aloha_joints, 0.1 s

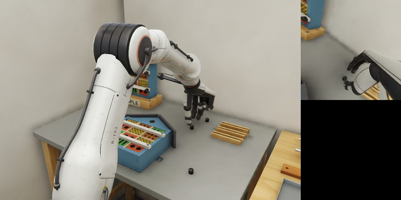R joints -20 27 88 -16 33 5, 737 249 875, -1 1 -100, 98 21 -1, 40, tips 21 36 177, 33 97 178, 9 97 178, -14 57 94, -30 55 85. Torso joints 392. Base. Camera -73 -354 1384, 63 67 -39, 73 -69 -2
[-0.341, 0.480, 1.535, -0.282, 0.572, 0.082, 0.29, 0.021, 0.036, 0.177, 0.033, 0.097, 0.178, 0.009, 0.097, 0.178, -0.014, 0.057, 0.094, -0.030, 0.055, 0.085, 0.392, 0.000, 0.000, 0.000]

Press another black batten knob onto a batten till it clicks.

[-0.346, 0.481, 1.552, -0.296, 0.543, 0.114, 0.29, 0.021, 0.036, 0.177, 0.033, 0.097, 0.178, 0.009, 0.097, 0.178, -0.014, 0.056, 0.093, -0.030, 0.055, 0.085, 0.392, 0.000, 0.000, 0.000]
